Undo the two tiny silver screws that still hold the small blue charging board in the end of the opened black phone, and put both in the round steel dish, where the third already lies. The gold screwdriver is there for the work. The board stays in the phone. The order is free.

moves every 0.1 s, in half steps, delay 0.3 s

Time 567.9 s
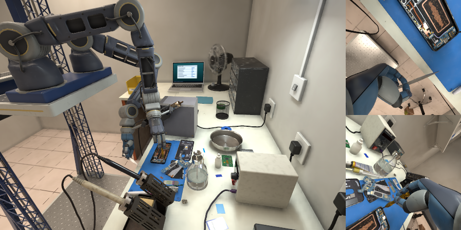C527 R479609390507598480534479408000t520536602i520549606m504540603r491532550e459488423 L438627393495531405504405468000t515469590i516458592m505463557r492465551e464542492

R495500497502416500500
R495502497502414500500
R495502495502414500500
R495500495502414500500
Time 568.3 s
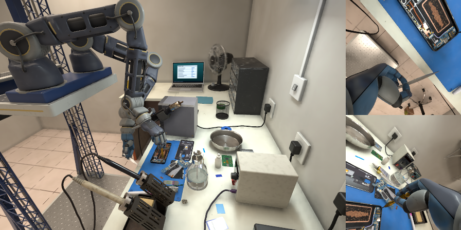C527 R478609390516598487580479444000t520536602i520549606m504540603r491532550e460491420 L438627393495532405504405468000t515469590i516458592m505463557r492465551e464542492

R495500495502414500500
R497500494502414498500e505532467
R499500492502414498500
R499500494500412500500
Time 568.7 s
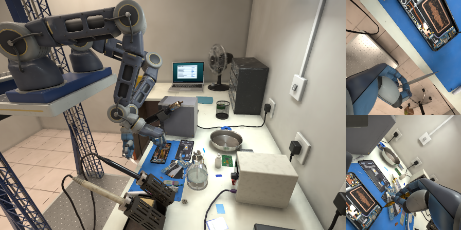C527 R478609390520598500598480503000t520536602i520549606m504540603r491532550e462495410 L438627393495532405504405468000t515469590i516458592m505463557r492465551e464542492

R501500494500412500500
R503500493500414500500e503538490
R503500493500414500500
R504500497500414500500
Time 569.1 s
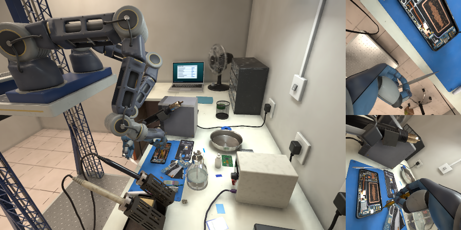C527 R478609389516598512577479561000t520536602i520549606m504540603r491532550e463501405 L438627393495532405504405468000t515469590i516458592m505463557r492465551e465542492

R504500497500414500500e499544504
R504500499500414500500
R504500501500414500500
R504500501500414500500
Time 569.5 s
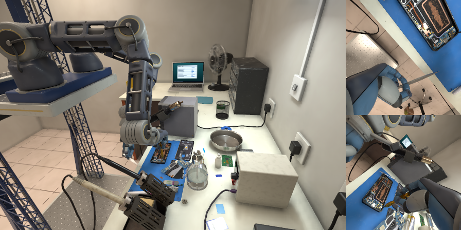C527 R478609388506598520525479595000t520536602i520549606m504540603r491532550e462509406 L438627393495532405504405468000t515469590i516458592m505463557r492465551e464542492

R504502501500412500500
R505500503500420500500e495542519
R503500504500430500500
R501500504500444500500
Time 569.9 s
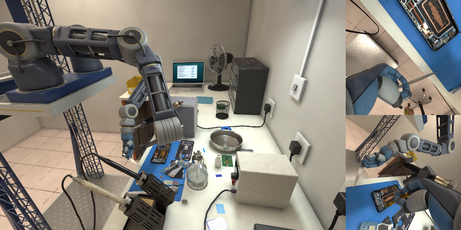C527 R479609388494598520471480594000t520536602i520549606m504540603r491532550e462515407 L438627393495532405504405468000t515469590i516458592m505463557r492465551e465542492

R501500504500460500500
R500500502502468500500
R500498502502468500500
R500496502500468498500
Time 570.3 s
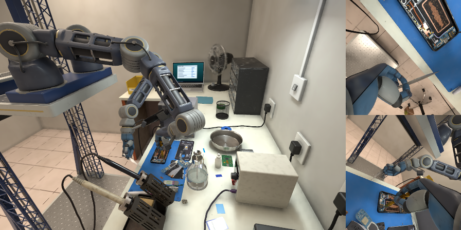C527 R480609389485598514428479567000t520536602i520549606m504540603r491532550e461521412 L438627393495532405504405468000t515469590i516458592m505463557r492465551e465542492

R498496502500470498500
R498494502500472500500
R500494502500474500500
R500494502500480500500
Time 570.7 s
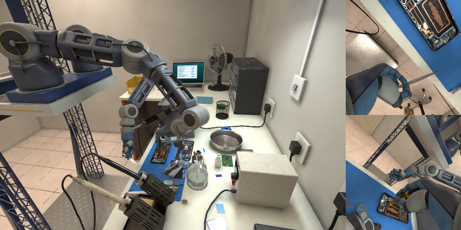C527 R480609389482598510413480545000t520536602i520549606m504541603r491532550e460523417 L438627393495532405504405468000t515469590i516458592m505463557r492465551e465542492

R498494502500484500500
R498496500500490500500
hold
hold
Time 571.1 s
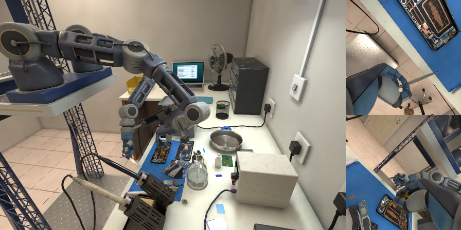C527 R480608389481598507407479530000t520536602i520549606m504541603r491532550e459523420 L438627393495532405504405468000t515469590i516458592m505463557r492465551e465542492

R498498500500502500500
R498498500500514500500
R498498498500530500500
R495498495500546500500
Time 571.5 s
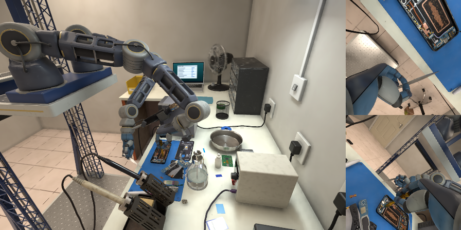C527 R480608389480598506406479527000t520536602i520549606m504541603r491532550e459523420 L438627393495532405504405468000t515469590i516458592m505463557r492465551e465542492

R493500495500554500500
R495500497500548500500
R498498498500536500500
R498498500500520500500
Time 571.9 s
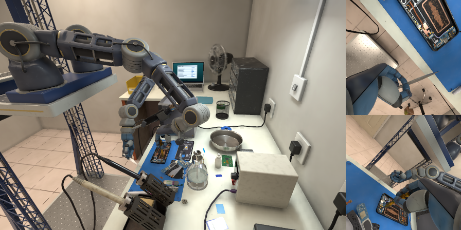C527 R480608389482598511416479550000t520536602i520549606m504541603r491532550e460522416 L438627393495532405504405468000t515469590i516458592m505463557r492465551e465542492

hold
R498500498
hold
R496500501
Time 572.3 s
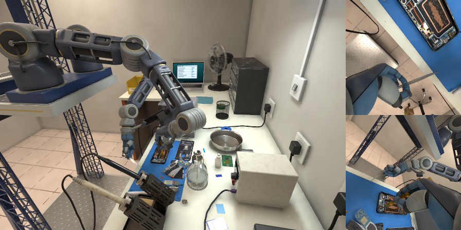C527 R480608389485598514429479568000t520536602i520549606m504541603r491532550e461520412 L438627393495532405504405468000t515469590i516458592m505463557r492465551e465542492

hold
hold
hold
hold
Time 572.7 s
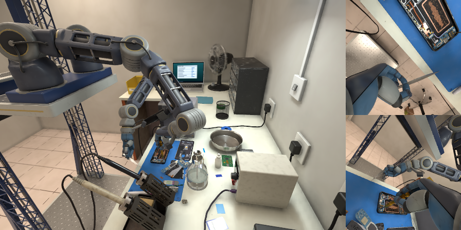C527 R479609389485598514429479567000t520536602i520549606m504541603r491532550e461520412 L438627393495532405504405468000t515469590i516458592m505463557r492465551e465542492

hold
R498500500
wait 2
R500500500
hold
R498500500
hold
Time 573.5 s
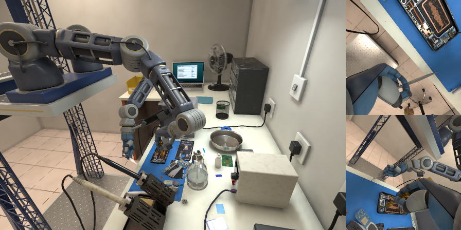C527 R480609389485598514429479567000t520536602i520549606m504541603r491532550e461520411 L438627393495532405504405468000t515469590i516458592m505463557r492465551e465542492

hold
R498500500500494498500
R498500500500488498500
R498500500500480500500
R500500502500474500500
R501500504500462500500
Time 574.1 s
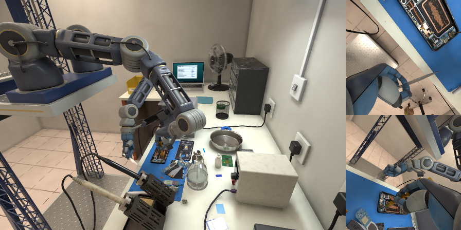C527 R480609389485598514427480565000t520536602i520549606m504540603r491532550e461521412 L438627393495532405504405468000t515469590i516458592m505463557r492465551e465542492

R501500504500448500500
R499500504500444500500
R499500504500444500500
R501500504500442500500
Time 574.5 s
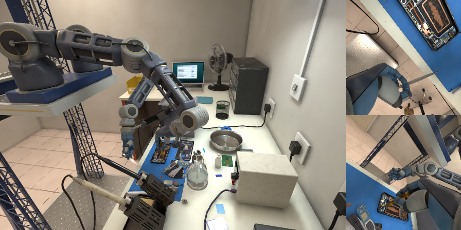C527 R480609389483598511416479551000t520536602i520549606m504540603r491532550e460522414 L438627393495532405504405468000t515469590i516458592m505463557r492465551e465542492

R501500506500444498500
R499500506500450498500
R499500504500458500500
R498500502498468500500
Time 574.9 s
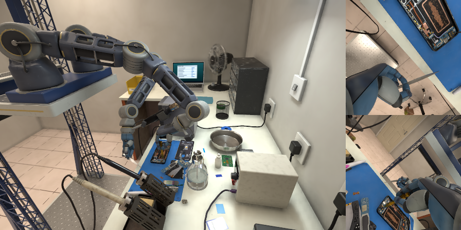C527 R480609389479598502402479507000t520536602i520549606m504540603r491532550e457524426 L438627393495532405504405468000t515469590i516458592m505463557r492465551e465542492

R498500500498474500500
R496498503500474500500
R496496503500472500500
R496496503500472500500
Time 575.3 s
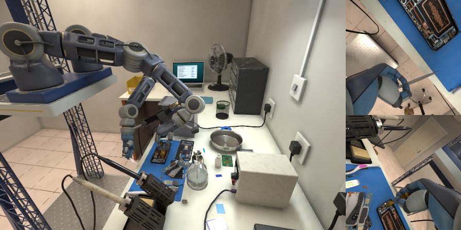C527 R480609390480598496404479481000t520536602i520549606m504541603r491532550e455525433 L438627393495532405504405468000t515469590i516458592m505463557r492465551e465542492

R498494502500476500500
R498494502500480498500
R498494500500484498500
R498494500500488500500
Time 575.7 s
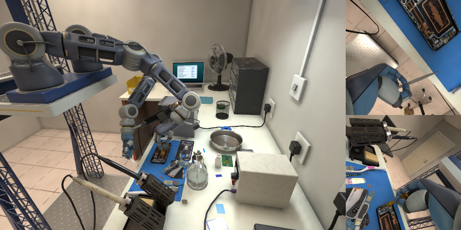C527 R480609390481598492411479460000t520536602i520549606m504541603r491532550e452524441 L438627393495532405504405468000t515469590i516458592m505463557r492465551e465542492

R498494500500492500500
R498496500500494500500
hold
hold
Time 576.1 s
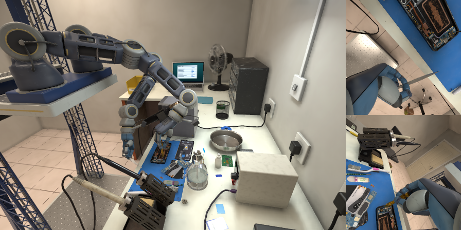C527 R480608390482598490416480450000t520536602i520549606m504541603r491532550e450523445 L438627393495532405504405468000t515469590i516458592m505463557r492465551e465542492

hold
hold
hold
R498498498
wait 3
R499494496500546500500
R499490492500590500500
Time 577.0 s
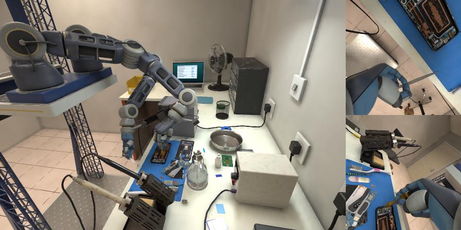C527 R480608390482598490417480449000t520536602i520549606m504541603r491532550e450523445 L438627393495532405504405468000t515469590i516458592m505463557r492465551e465542492

R500488488500606500500
R499490492500606500500e532492396
R495492493502608500500e523484410
R493494495502608500500e517474425
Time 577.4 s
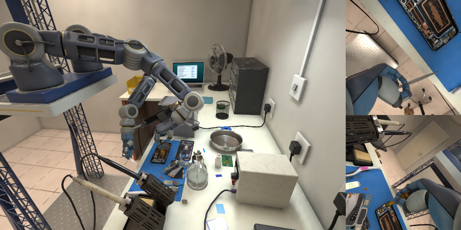C527 R480607389480598498403480488000t520536602i520549606m504541603r491532550e455523434 L439627393495532405504405468000t515469590i516458592m505463557r492465551e465542491

R495494495500608500500
R493494495500608500500
R491494495502606500500e507460467
R492494497502606498500
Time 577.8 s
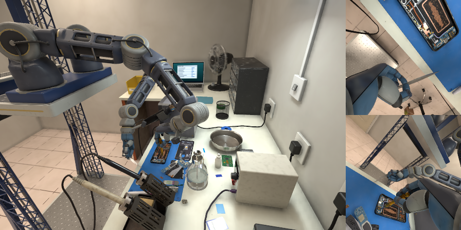C527 R480605388485598514430480569000t520536602i520549606m504541603r491532550e461517412 L438627393495532405504405468000t515469590i516458592m505463557r492465551e464542492

R492494499500606500500
R490494501500606500500e500448488
R490496501500604500500e499452496
R492496503500594500500e500460498
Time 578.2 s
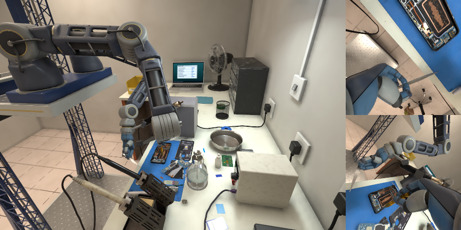C527 R479604388501598521502479598000t520536602i520549606m504541603r491532550e463507406 L438627393495532405504405468000t515469590i516458592m505463557r492465551e465542492

R494496501500558500500 Le493504505
hold
R498502500
hold
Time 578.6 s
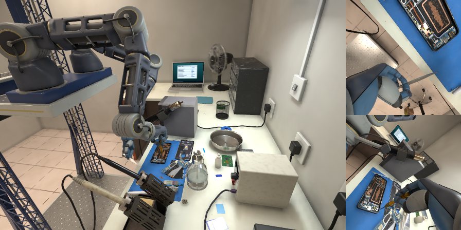C527 R478604388513598516561479577000t520536602i520549606m504541603r491532550e462498406 L438626393495531405504405468000t515469590i516458592m505463557r492465551e464542492

hold
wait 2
R498498502
hold
hold
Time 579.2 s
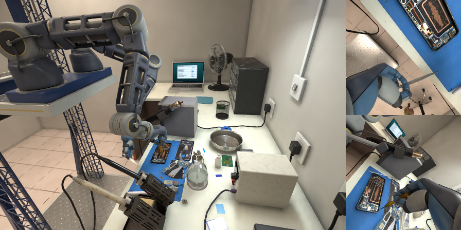C527 R478604388513598516561480577000t520536602i520549606m504541603r491532550e462499406 L438627393495532405504405468000t515469590i516458592m505463557r492465551e464543492

hold
R500498500500506500500
R500498498500512500500
R500496498500516498500
R500494498500518498500
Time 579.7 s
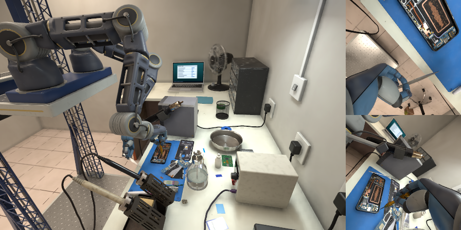C527 R478604388513598516561480576000t520536602i520549606m504541603r491532550e462498406 L438627393495532405504405468000t515469590i516458592m505463557r492465551e464543492

R500494498500520500500
R500494498500524500500
R498494498500526500500
R500494498500528500500
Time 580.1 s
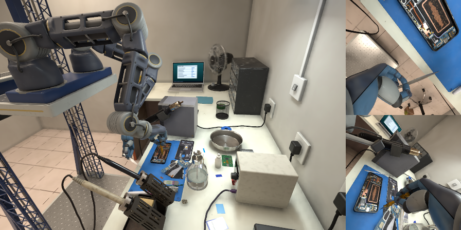C527 R478604388515598514569479570000t520536602i520549606m504541603r491532550e462497406 L438627393495532405504405468000t515469590i516458592m505463557r492465551e464543492

R499492496500530500500
R499492496500530500500e497490510
R499492496500532500500
R501490496500534500500
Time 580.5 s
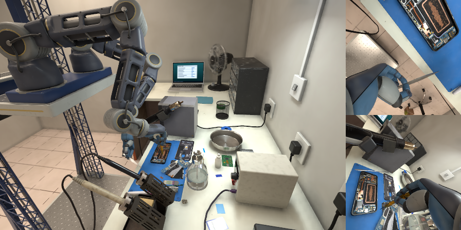C527 R479603387518598511583479553000t520536602i520549606m504541603r491532550e462493406 L438627393495532405504405468000t515469590i516458592m505463557r492465551e464543492

R501488496500536500500
R501488496500538500500
R501486496500540500500
R499484494500540500500
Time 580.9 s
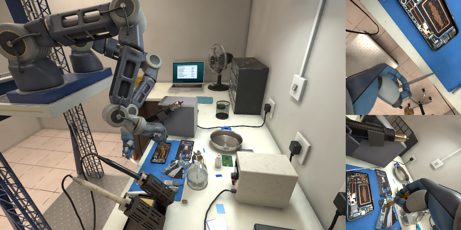C527 R479601386519598507592480534000t520536602i520549606m504541603r491532550e461490408 L439627393495532405504405468000t515469590i516458592m505463557r492465551e464543492

R501482492500542500500
R501482490498542500500e492476527
R501480490498542500500
R502476488500544500500 L498496500500500498500
